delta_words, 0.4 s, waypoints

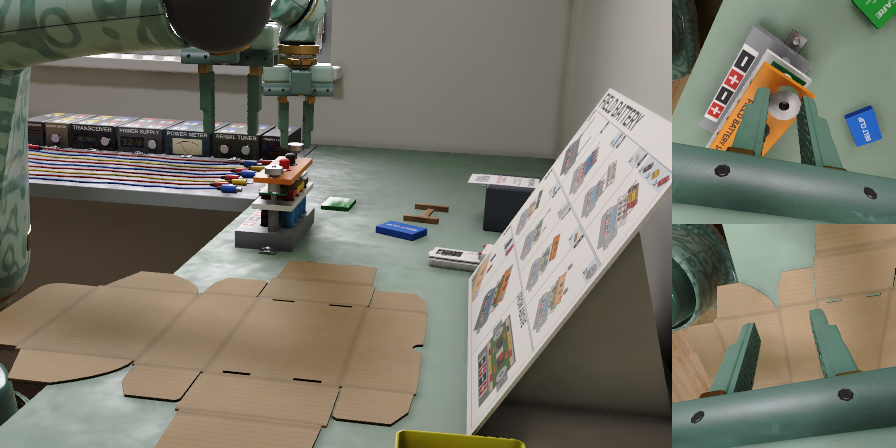R -125 148 996, 0 100 0, 100 0 -9, 44. L -58 214 1288, 0 100 -1, 98 0 22, 25. Base. Camera 352, 1 26 96, 100 -3 0

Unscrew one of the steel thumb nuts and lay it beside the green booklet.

R right 16 down 19 away 56 cw 11 L left 1 up 24 away 10 cw 4 close 10
